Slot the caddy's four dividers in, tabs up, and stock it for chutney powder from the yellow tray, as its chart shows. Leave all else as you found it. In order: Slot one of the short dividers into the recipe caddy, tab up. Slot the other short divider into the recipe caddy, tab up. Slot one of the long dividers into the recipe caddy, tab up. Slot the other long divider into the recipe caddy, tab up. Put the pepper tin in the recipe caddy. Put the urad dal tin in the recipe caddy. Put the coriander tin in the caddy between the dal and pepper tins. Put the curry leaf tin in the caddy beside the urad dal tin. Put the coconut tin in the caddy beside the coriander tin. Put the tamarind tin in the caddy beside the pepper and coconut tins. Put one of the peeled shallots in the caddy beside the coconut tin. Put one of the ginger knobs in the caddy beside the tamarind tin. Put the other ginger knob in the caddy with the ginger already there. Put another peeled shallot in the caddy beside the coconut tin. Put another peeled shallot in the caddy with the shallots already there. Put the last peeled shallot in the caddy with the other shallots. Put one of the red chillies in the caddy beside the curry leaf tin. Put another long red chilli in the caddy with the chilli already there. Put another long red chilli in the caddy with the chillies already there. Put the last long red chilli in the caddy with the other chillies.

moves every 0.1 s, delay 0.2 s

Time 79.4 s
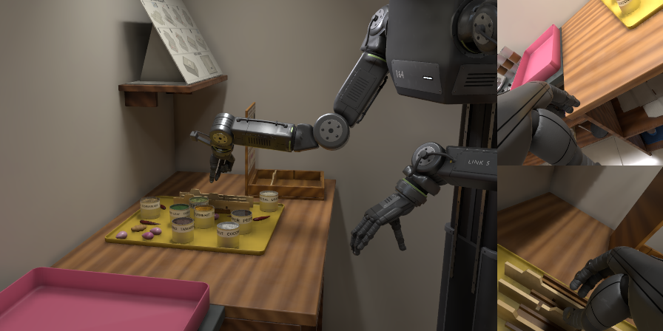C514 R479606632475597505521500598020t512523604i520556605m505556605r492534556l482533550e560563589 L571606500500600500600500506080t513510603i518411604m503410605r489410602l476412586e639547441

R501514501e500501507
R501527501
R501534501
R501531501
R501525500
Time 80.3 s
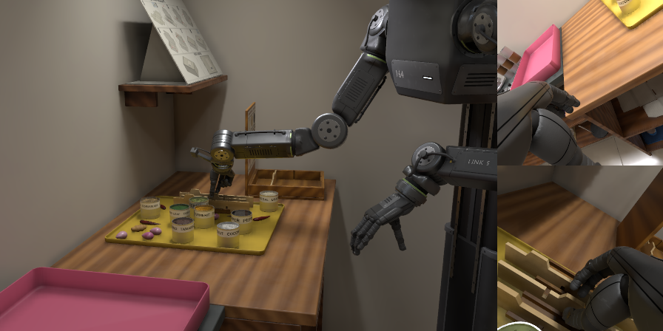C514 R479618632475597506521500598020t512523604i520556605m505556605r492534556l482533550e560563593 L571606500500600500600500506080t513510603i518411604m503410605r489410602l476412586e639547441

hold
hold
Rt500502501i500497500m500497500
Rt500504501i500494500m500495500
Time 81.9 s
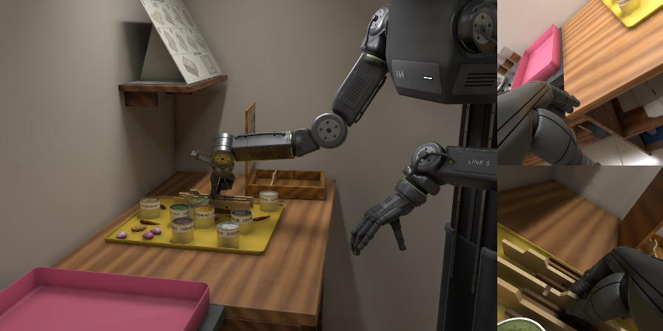C514 R480619632475597505521500598000t512532605i520544606m505545605r492534553l482533548e560563593 L571606500500600500600500506080t513510603i518411604m503410605r489410602l476412586e639547441

Ri498491495r500500498l500500498
hold
Rt502518493m500492496r500500498l500500498
Ri497490496l501499502
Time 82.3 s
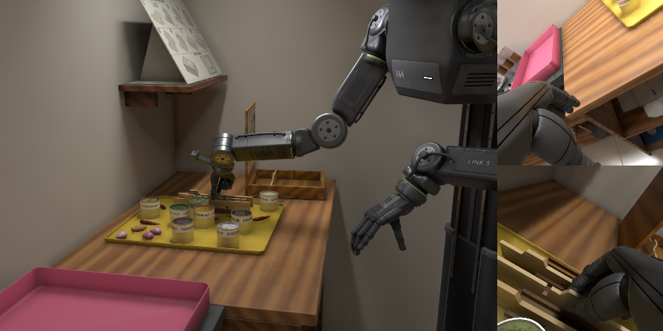C514 R480619632475597505521500598000t512533604i520546606m505546605r492534551l483533546e560563593 L571606500500600500600500506080t513510603i518411604m503410605r489410602l476412586e639547441

hold
hold
Rl501499502
hold
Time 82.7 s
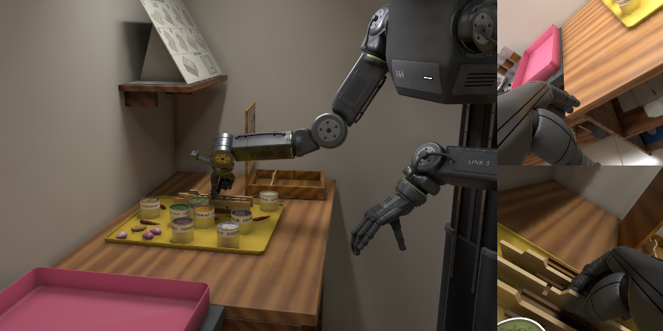C514 R480619632475597505521500598000t512533604i521545605m506546605r492534550l483532547e560563593 L571606500500600500600500506080t513510603i518411604m503410605r489410602l476412586e639547441

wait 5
R500490501
R501479501
R502467502500499500500
R507460503500497500500
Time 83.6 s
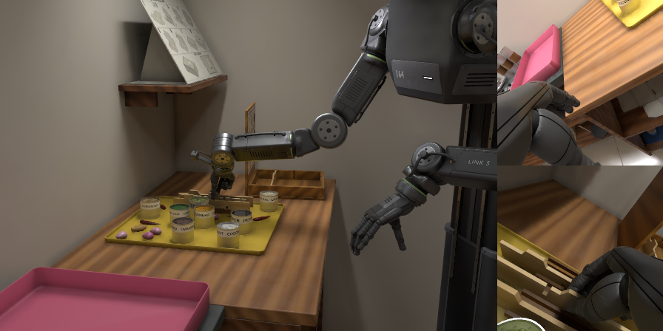C514 R479619632475597505521500598000t512533604i521545605m506546605r492534550l483531548e560563593 L571606500500600500600500506080t513510603i518411604m503410605r489410602l476412586e639547441

R519463509500490500500e526514504
R531470514500483500500e543521512
R541481519500477501500
R546488521500474501500
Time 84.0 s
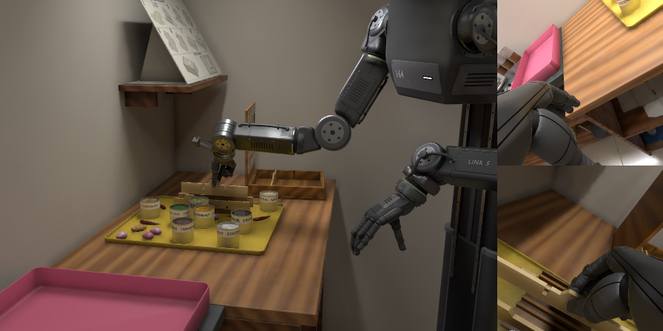C514 R481608633475597505518500598000t512533604i521545605m506546605r492534550l483531548e563565591 L571606500500600500600500506080t513510603i518411604m503410605r489410602l476412586e639547441

R548492522500473501500e564518528
R548494522500473501500e565512535
R548495522500473500500e565506539
R548496522500473500500e565500542
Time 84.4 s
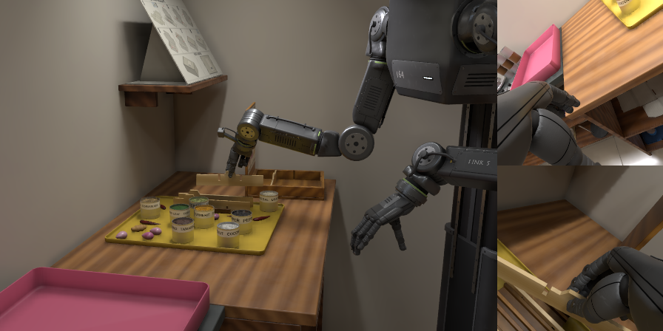C514 R494604639474596498492500600000t512533604i521545605m506546605r492534550l483531548e581572597 L571606500500600500600500506080t513510603i518411604m503410605r489410602l476412586e639547441

R547496523500473501500e565493548
R546496524500473501500e564486550
R544496526500472501500
R541497528499473500500
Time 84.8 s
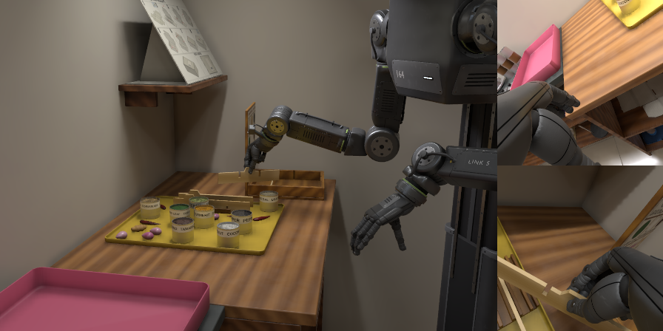C514 R509603645475596490464500593000t512533604i520545605m506546605r492534550l483531548e601573610 L571606500500600500600500506080t513510603i518411604m503410605r489410602l476412586e638547441

R538498531499473500500
R535498533499473500500
R533499536499473501500
R530500539499473501500
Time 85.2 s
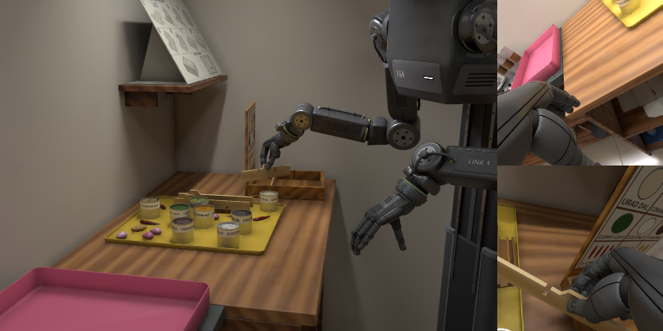C514 R522602653479596483438500579000t512533604i520545605m506546605r492534550l483531548e619566626 L571606500500600500600500506080t513510603i518411604m503410605r489410602l476412586e638547441

R528501542499473501500
R525501544499473501500
R524501546499474500500e502455544
R523501547499474500500e494470531
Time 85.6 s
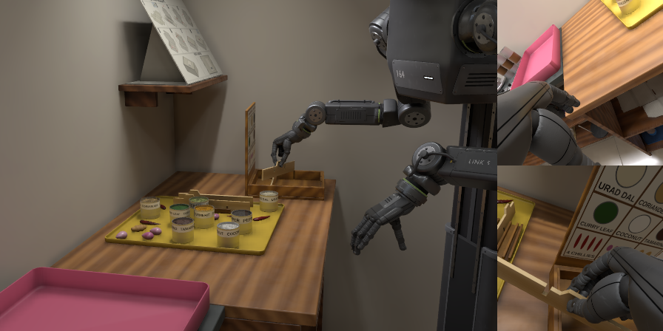C514 R532602665484596477418500557000t512533604i520545605m506546605r492534550l483531548e630552643 L571606500500600500600500506080t513510603i518411604m503410605r489410602l476412586e638547441

R522501545499475501500
R520502542500476501500
R516507532500480502500
R511512521500486501500
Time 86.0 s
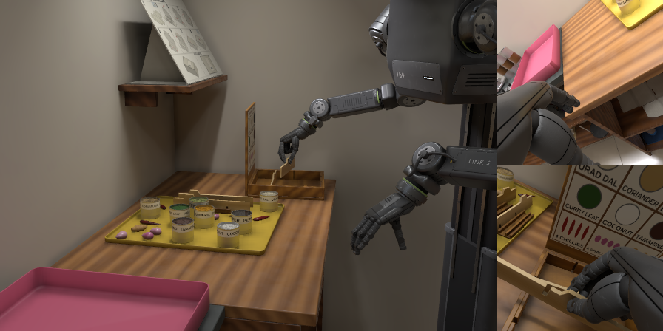C514 R540603679492596472405502532000t512533604i520545605m506546605r492534550l483531548e630540655 L571606500500600500600500506080t513510603i518411604m503410605r489410602l476412586e638548441

R506511511500492501500
hold
R502503501
hold
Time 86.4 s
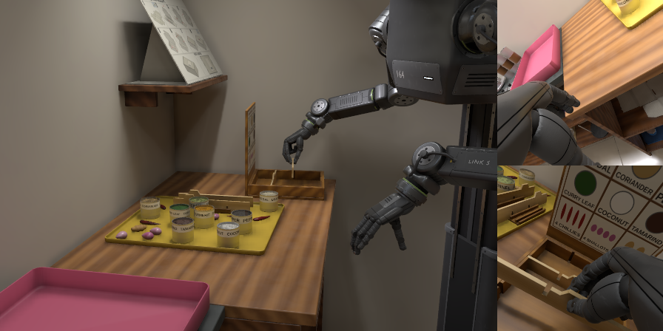C514 R544606688496596471401500515000t512533604i520545605m506546605r492534550l483531548e625541657 L571606500500600500600500506080t513510603i518411604m503410605r489410602l476412586e638548441

hold
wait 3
R499499498
hold
hold
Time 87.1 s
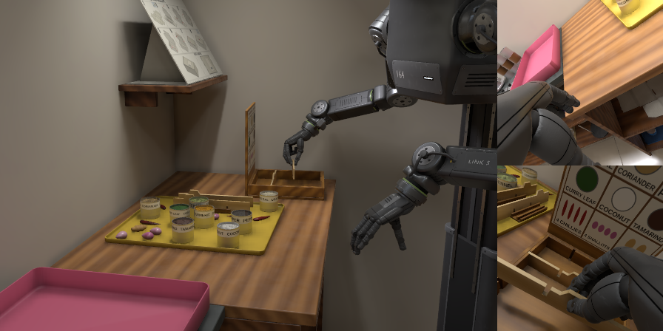C514 R545607688496596471401500513000t512533604i520545605m506546605r492534550l483531548e624541657 L571606500500600500600500506080t513510603i518411604m503410605r489410602l476412586e638548441

hold
hold
R501502498502503500500
R501504497504506500500
R501505497504506500500
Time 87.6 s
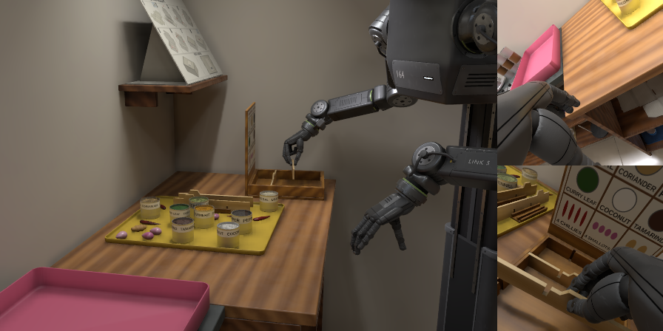C514 R544607688496596471401500513000t512533604i520545605m506546605r492534550l483531548e624541657 L571606500500600500600500506080t513510603i518411604m503410605r489410602l476412586e638548441

R501505498
R501504499501502500500
R500504499
hold
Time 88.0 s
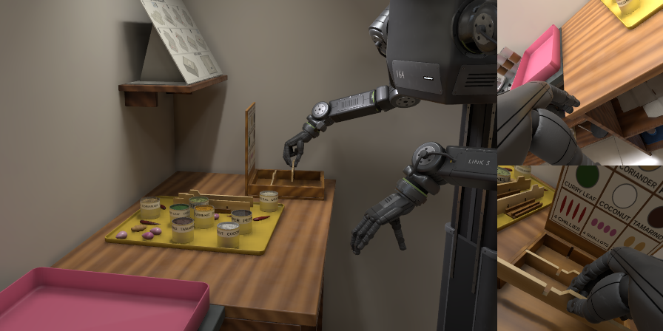C514 R545609687495597475402500519000t512533604i520545605m506546605r492534550l483531548e626541656 L571606500500600500600500506080t513510603i518411604m503410605r489410602l476412586e638548441

R499503499
R501503500
R502503500
R502503501
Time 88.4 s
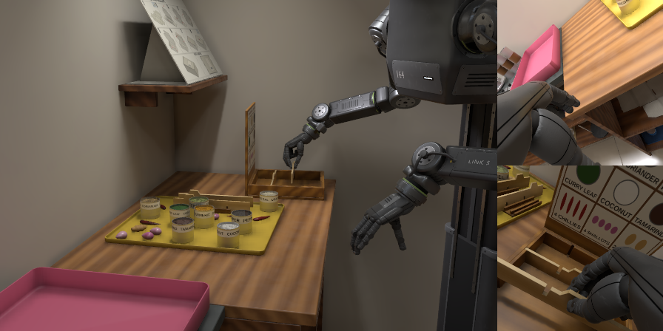C514 R544610687495597475402500519000t512533604i520545605m506546605r492534550l483531548e626542655 L571606500500600500600500506080t513510603i518411604m503410605r489410602l476412586e638548441

R501502501501500500500
R499502500
R499502499502500500500
hold
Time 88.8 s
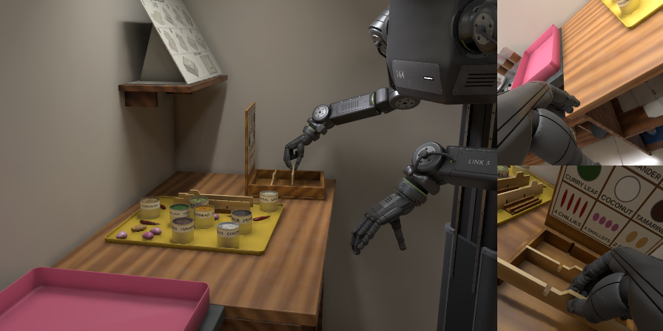C514 R545611688495597475402500519000t512533604i520545605m506546605r492534550l483531548e626543655 L571606500500600500600500506080t513510603i518411604m503410605r489410602l476412586e638548441

R501502499502500500500
R501502498502500500500
R500503498
hold
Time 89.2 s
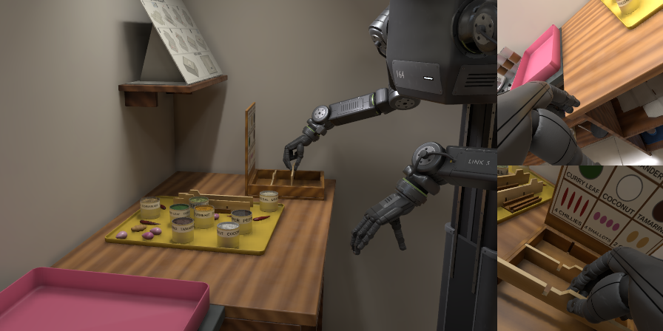C514 R545612688495597477402499519000t512533604i520545605m506546605r492534550l483531548e626543655 L571606500500600500600500506080t513510603i518411604m503410605r489410602l476412586e638548441

hold
hold
hold
hold
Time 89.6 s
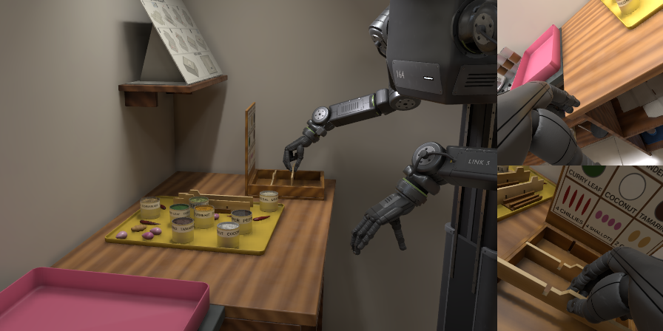C514 R544613687495597478402499520000t512533604i520545605m506546605r492534550l483531548e626543654 L571606500500600500600500506080t513510603i518411604m503410605r489410602l476412586e638548441

R500501499
R500503499501500500500
R500506499
R501508499
R501508499
R500509499
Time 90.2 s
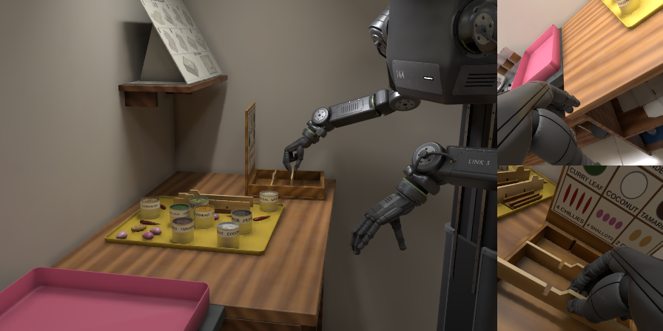C514 R544614687495597478402499520000t512533604i520545605m506546605r492534550l483531548e625544654 L571606500500600500600500506080t513510603i518411604m503410605r489410602l476412586e638548441

R500509499
R500509499
R500508499
R500507500
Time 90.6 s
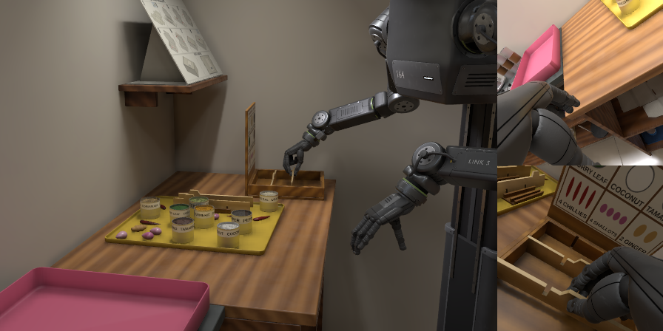C514 R544616687495598479402499520000t512533604i520545605m506546605r492534550l483531548e624545653 L571606500500600500600500506080t513510603i518411604m503410605r489410602l476412586e638548441

R500505500
hold
hold
hold
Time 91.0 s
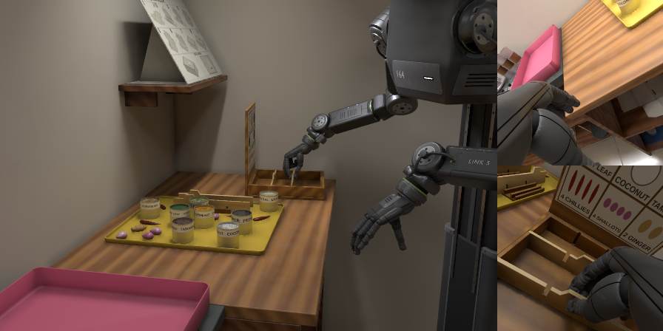C514 R544619687495598479402499519000t512533604i520545605m506546605r492534550l483531548e623547653 L571606500500600500600500506080t513510603i518411604m503410605r489410602l476412586e638548441

R501500499
hold
hold
hold
Rt502514495i498493497m499494497l500499501
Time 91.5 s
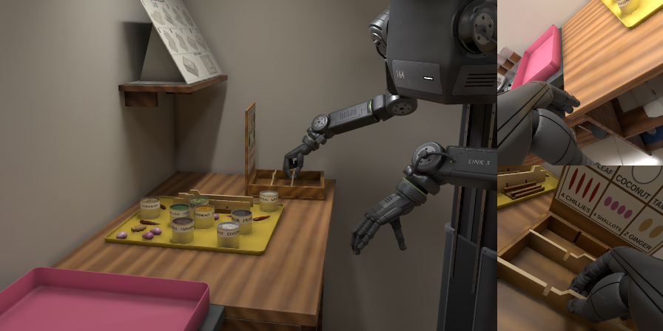C514 R545619687495598479402499520000t512533604i520545605m506546605r492534550l483531548e623547653 L571606500500600500600500506080t513510603i518411604m503410605r489410602l476412586e638548441

R500501499t501505499i499497499m500498499
Rt500499500i500501500m500501500l500501500
R500500500t500499500i500501500m500501500l500501499
R500499500t500498500i500502500m500502500
R500496499t500498500i500502500m500502500
R500489497500499500500t500495500i500506500m500505500r500500501l500500501
R500482494500498500500t501492500i500508500m500507500r500500503l500501501
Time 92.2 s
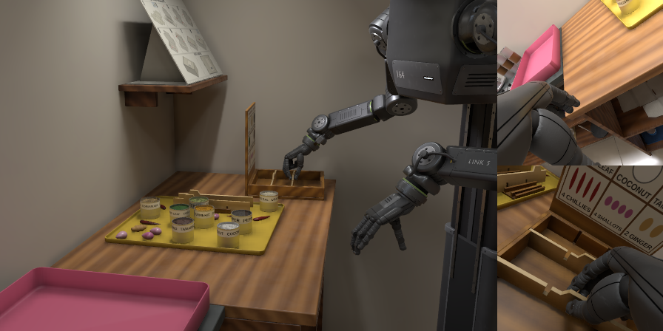C514 R545620687495598479402499520004t512531605i521547605m506548605r492534549l483531548e623547653 L571606500500600500600500506080t513510603i518411604m503410605r489410602l476412586e638548441

R499481484502494499500t501494500
R498484472503489499500r500500503e513487504
R497488457505483499500r499500503l500501501
R496489446506479500500
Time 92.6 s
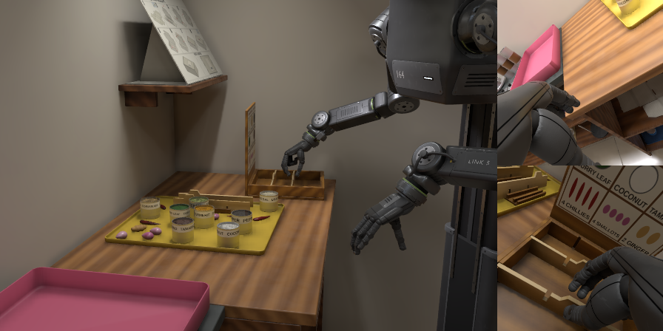C514 R544616686496598479402499518017t512524605i520554605m506554605r492534552l482532549e625545653 L571606500500600500600500506080t513510603i518411604m503410605r489410602l476412586e638548441

R496490439507477500500r500500502
R496490435507475501500
R496489433507474501500r500500501
R495489434507474502500
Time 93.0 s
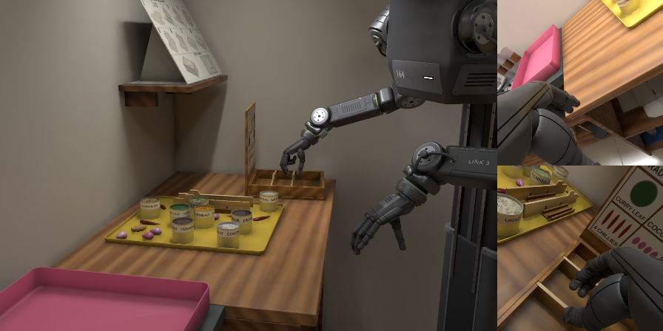C514 R543612671500599485400500498020t512523605i520555605m506555605r491534555l482533550e629541654 L571606500500600500600500506080t513510603i518411604m503410605r489410602l476412586e638547441

R493490436507474502500
R489491439507474503500
R483492445507474503500
R476493451506474504500
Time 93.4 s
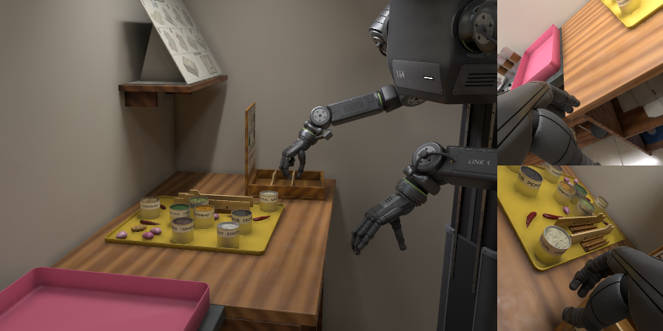C514 R542609652502600494404500471020t512523605i520555605m506555605r492534555l482533550e631540654 L571606500500600500600500506080t513510603i518411604m503410605r489410602l476412586e638547441

R468494459506474504500
R462496465506474505500
R454497473506474505500
R447498479506474506500
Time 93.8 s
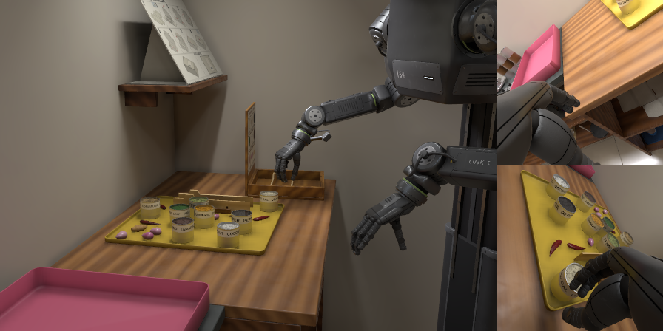C514 R535607636499600501416500446020t512523605i520555605m506555605r492534555l482533550e624541657 L571606500500600500600501506080t513510603i518411604m503410605r489410602l476412586e638547441

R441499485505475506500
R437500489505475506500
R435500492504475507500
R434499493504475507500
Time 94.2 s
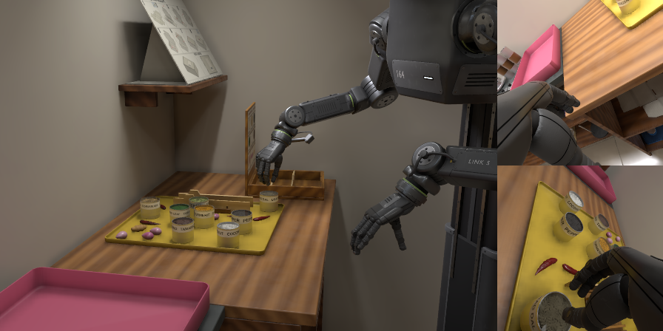C514 R519607629492599507434500425020t512523605i520555605m506556605r492534555l482533550e605543661 L571606500500600500600500506080t513510603i518411604m503410605r489410602l476412586e638547441

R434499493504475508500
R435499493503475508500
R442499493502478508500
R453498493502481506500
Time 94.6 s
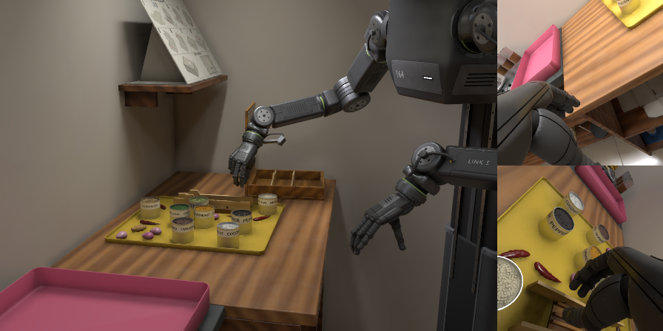C514 R499608626484598508457500410020t512523605i520555605m506556605r492534555l482533550e584546657 L571606500500600500600500506080t513510603i518411604m503410605r489410602l476412586e638547441

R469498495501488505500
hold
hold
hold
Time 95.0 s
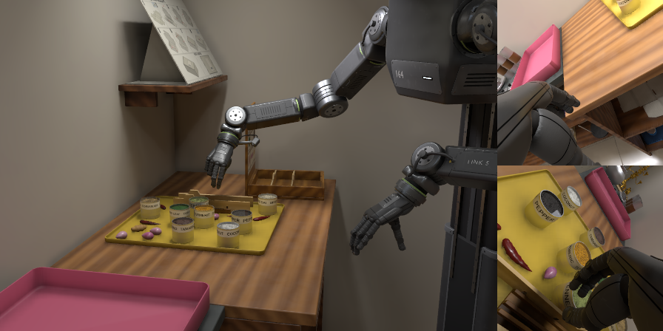C514 R482608625476597506477500403020t512523605i520555605m506556605r492534555l482533550e567548648 L571606500500600500600500506080t513510603i518411604m503410605r489410602l476412586e639547441

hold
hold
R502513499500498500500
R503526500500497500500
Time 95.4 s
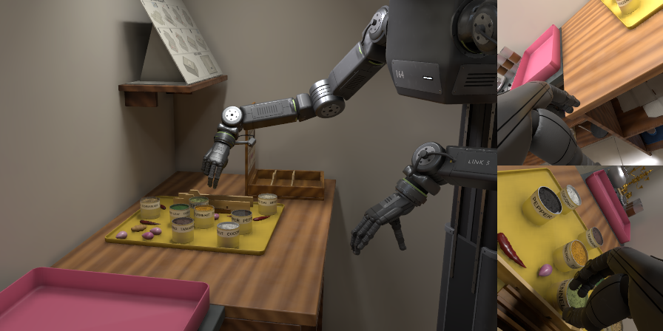C514 R480607625475597505479500402020t512523605i520555605m506556605r492534555l482533550e565548647 L571606500500600500600500506080t513510603i518411604m503410605r489410602l476412586e639547441

R503533500
R502531499
R502525499
R502519499
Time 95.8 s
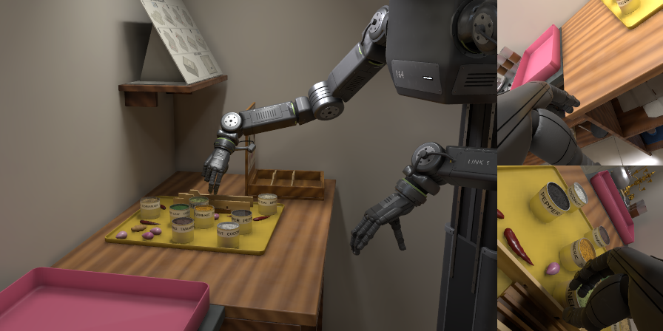C514 R481613625475597504481499402020t512523605i520555605m506556605r492534555l482533550e564549644 L571606500500600500600500506080t513510603i518411604m503410605r489410602l476412586e638547441

hold
R502506500501500500500
hold
R501500500
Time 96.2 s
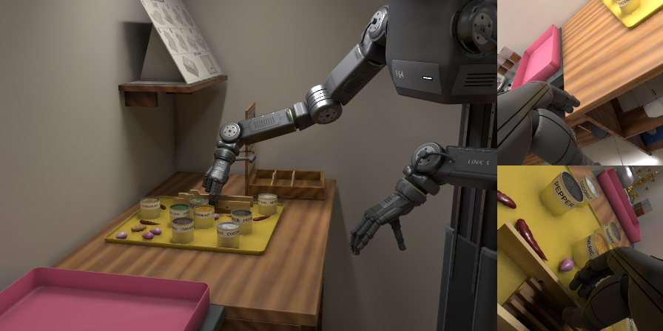C514 R481621624474597504482499402020t512523605i520555605m506556605r492534555l482533550e562551640 L571606500500600500600500506080t513510603i518411604m503410605r489410602l476412586e639547441

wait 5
R501499501
hold
hold
hold
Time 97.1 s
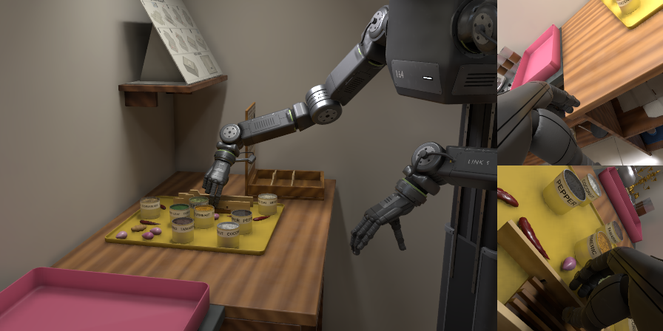C514 R481621624475597505482500402020t512523605i520555605m506556605r492534555l482533550e562551640 L571606500500600500600500506080t513510603i518411604m503410605r489410602l476412586e639547441

Rt500504500i499497500m499497500
Rt500506500i499494500m499495500
Rt500506500m500495500
Rt500506500i500494500m500495500
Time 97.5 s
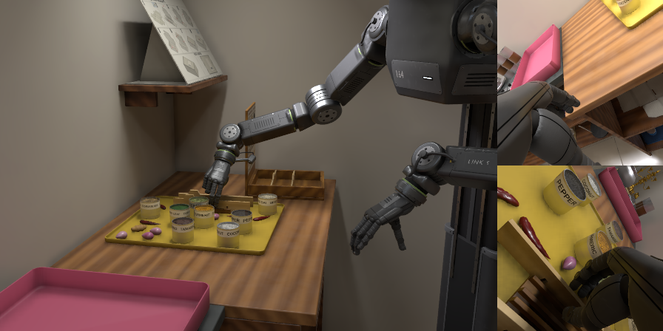C514 R481621625475597505482500402017t512525605i520554606m505554605r492534555l482533550e562551640 L571606500500600500600500506080t513510603i518411604m503410605r489410602l476412586e639547441

Rt500506500i500494500m500495500
Rt500506500i500494500m500495500
Rt500506500i500494500m500495500
Rt500504499i500497499m500499499
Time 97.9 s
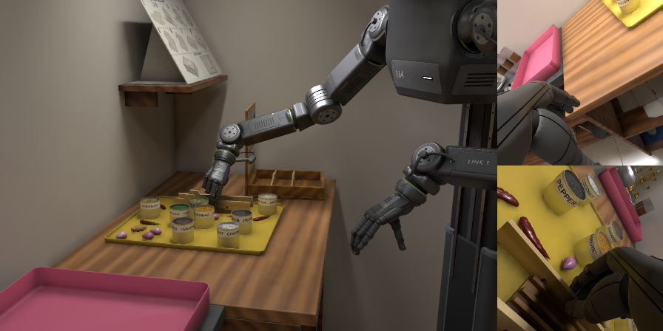C514 R481621625475597505482500402004t512532605i520547606m505548605r492534555l482533550e562551640 L571606500500600500600500506080t513510603i518411604m503410605r489410602l476412586e639547441

Rt501511496i499495498m500497498r500500499l500500499
Rt502517492i498492496m499494496r500500497l500500498
Rt502520491i497490496m499492496l501500498
Rm499491496l501500498
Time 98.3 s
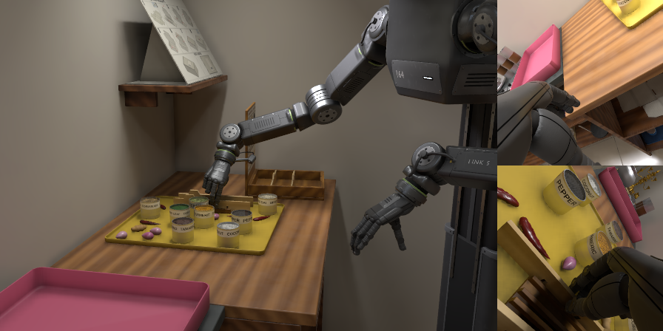C514 R481621625475597505482500402001t512533605i521546606m505547605r492534555l482533550e562551640 L571606500500600500600500506080t513510603i518411604m503410605r489410602l476412586e639547441

Ri497489496r500500498l501501498
Ri498489495r500500498
Rr500500498l500500498
hold
Rr500500498l500500498
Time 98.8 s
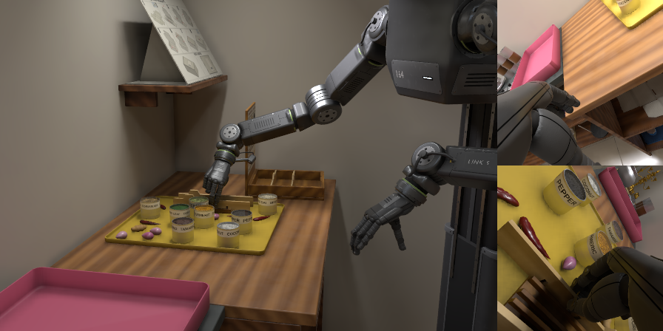C514 R481621625475597505482500402000t512534604i520546606m505547605r492534551l483533547e562551640 L571606500500600500600500506080t513510603i518411604m503410605r489410602l476412586e639547441

Rl501499502
Ri498491497l501499502
hold
Rl501499501
Rl501499501
hold
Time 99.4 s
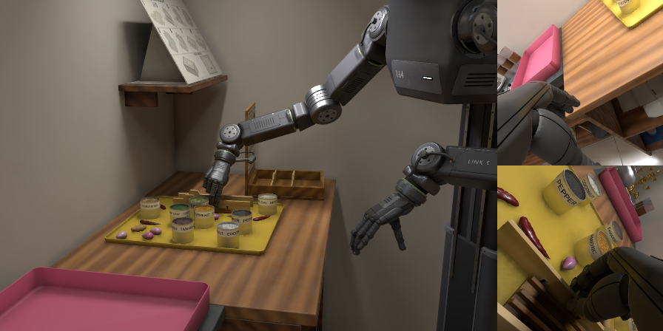C514 R481621625475597505482500402000t512534604i521546606m505547605r492534550l483532547e562551640 L571606500500600500600500506080t513510603i518411604m503410605r489410602l476412586e639547441

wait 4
R501489499
R502479499
R503466500500501500500
R506460501500503500500
R514462503500510500500
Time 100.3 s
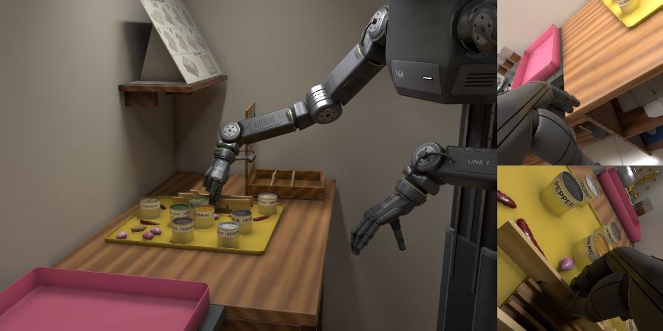C514 R481619624475597505482500402000t512534604i521546606m505547606r492534550l483531548e563551641 L571606500500600500600500506080t513510603i518411604m503410605r489410602l476412586e639547441

R523470504500517500500
R530480504500522500500
R533488504499525501500
R534493504499526501500
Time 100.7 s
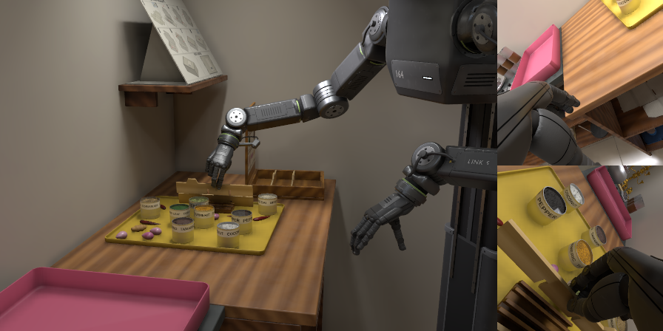C514 R484608626475597508473501404000t512534604i521546606m505547606r492534550l483531548e570548649 L571606500500600500600500506080t513510603i518411604m503410605r489410602l476412586e639547441

R534495504499527501500
R534495504500527501500e544499511
R535495504500526500500e545504503
R535495504500526500500
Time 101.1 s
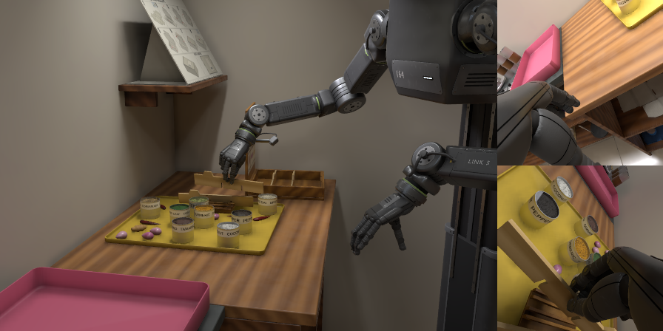C514 R494605627478596514448501415000t512534604i521546606m505547606r492534550l483531548e584545657 L571606500500600500600500506080t513510603i518411604m503410605r489410602l476412586e638547441

R534495505500527500500
R534496506500527501500
R534496507500528501500
R534496507501528501500
